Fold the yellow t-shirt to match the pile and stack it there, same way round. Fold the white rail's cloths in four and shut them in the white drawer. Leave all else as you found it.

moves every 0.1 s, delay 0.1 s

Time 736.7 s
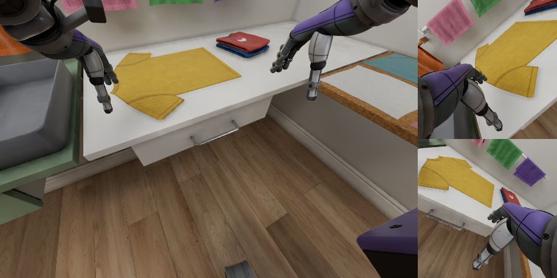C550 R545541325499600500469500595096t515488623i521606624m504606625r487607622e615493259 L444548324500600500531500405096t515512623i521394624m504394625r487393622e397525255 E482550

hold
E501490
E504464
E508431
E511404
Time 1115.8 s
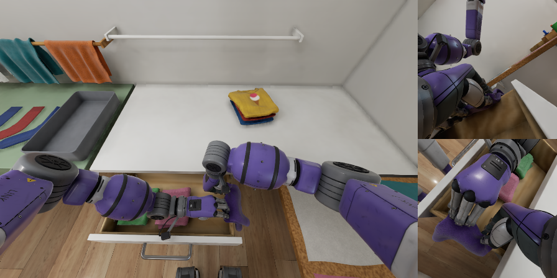C552 R514643299562579500421562500001t517534625i521551626m504548626r488547621e572580279 L513643279574567500433574500000t513463624i521448626m502449627r488452622e415573278 E500552

R492503500 L492504500500500502500
R492504500 L492504500500500502500
R491505500 L491505500500500503500
R490506500 L491505500500500503500
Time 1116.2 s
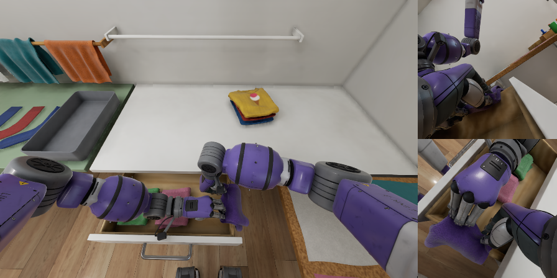C552 R510645299562579500421562500001t517534625i521551626m504548626r488547621e569581279 L510645279572570501430572500000t513463624i521448626m502449627r488452622e413572277 E500552

R491507500500500501500 L491506500500500504500
R491507500500500502500 L491507500500500505500
R491508500500500502500 L491507500500500505500
R490509500500500502500 L491508500500500506500
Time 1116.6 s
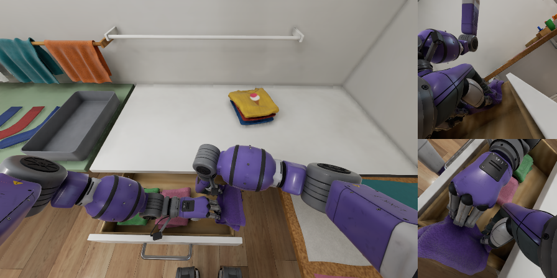C552 R506648299560580500420560500001t517534625i521551626m504548626r488547621e565583279 L506648279567574501426567500000t513463624i521448626m502450627r488452622e411571277 E500552

R491509500501500502500 L491509500500500506500
R492509500501500503500 L491509500500500506500
R492510500500500504500 L492509500500500506500
R492510500500500504500 L493509500499500506500
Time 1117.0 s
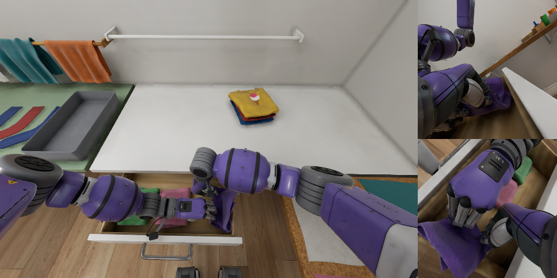C552 R502652299557582500418557500001t517534625i521551626m504549626r488547621e563584278 L502652279561580501420561500000t513463624i521448626m502450627r488452622e410570277 E500552

R492509500500500504500 L493509500500500506500
R493508501500500504500 L492508500500500506500
R492506500500500504500 L492507500500500505500
R492505500500500503500e497500501 L492506500500500504500
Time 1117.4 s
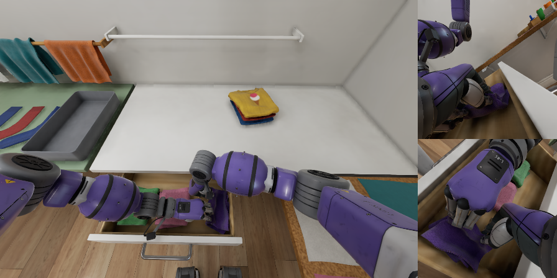C552 R499656299552585500415552500001t517534625i521551626m504549626r488547621e562586276 L498655279554584500416554500000t513463624i521448626m502450627r488452622e409569277 E500552

R492505500500500503500 L492505499500500504500
R491504500 L491504500500500503500e494499495
R491503500500500502500 L491503500500500503500
R492502500500500502500 L492502499
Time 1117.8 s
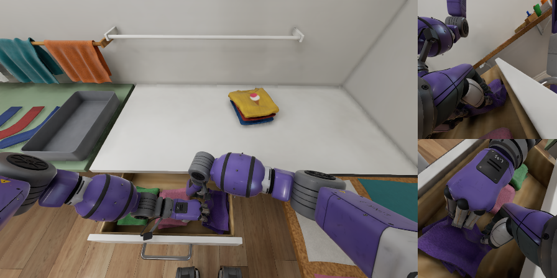C552 R495657299549587500413549500001t517534625i521551626m504549626r488547621e559586277 L494658279550587500413550500000t513463624i521448626m502450627r488452622e407568275 E500552

R494502500500500502500 L493502500500500502500
R494502500 L494501500500500502500
hold
hold
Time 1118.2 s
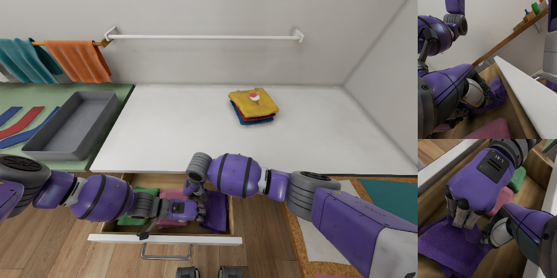C552 R492658299547588500412547500001t517534625i521551626m504549626r488547621e558587276 L492658279547588501412547500000t513463624i521448626m502450627r488452622e406567275 E500552

hold
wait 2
R501495500500500501500 L501496500500500501500
R502491500 L502491500
R502488500500500501500 L502488500500500502500
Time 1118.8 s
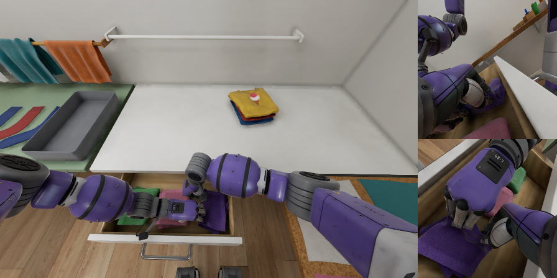C552 R492657299547588500412547500001t517534625i521551626m504549626r488547621e559586276 L492657278546589500411546500000t513463624i521448626m502450627r488452622e405566275 E500552

R502487500500500502500 L502487500
R503486501 L503487500499500501500
R503486501500500502500 L503486500499500502500
R502484500 L502484500500500502500
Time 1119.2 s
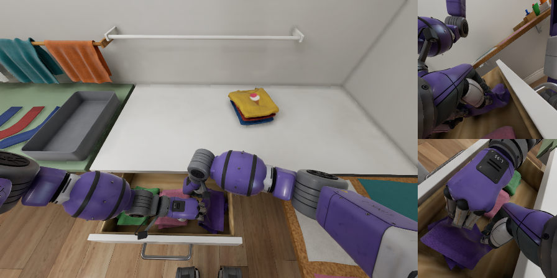C552 R493651299545589500411545500001t517534625i521551626m504549626r488547621e563585277 L493652278545589500411545500000t513463624i521448626m502450627r488452622e403563276 E500552

R502483500500500502500 L502483500500500502500
R502482501500500502500 L502483500500500502500
R502482501500500502500 L502482501500500502500
R501481501500500502500 L501481501500500502500
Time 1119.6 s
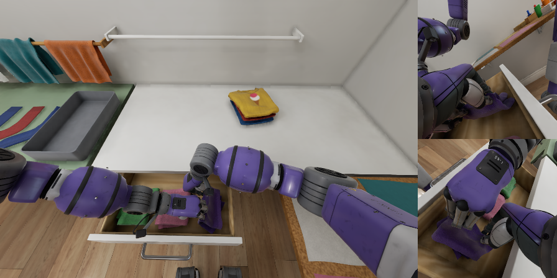C552 R494644299542591500409542500001t517534625i521551626m504549626r488547621e566583278 L494644279542591500409542500000t513463624i521448626m502450627r488452622e400558276 E500552

R500480500499500503500 L500480500500500502500
R500479500499500503500e507492506 L500479500500500503500
R501478501500500503500 L500478500499500503500
R500477501500500503500 L500478501499500503500
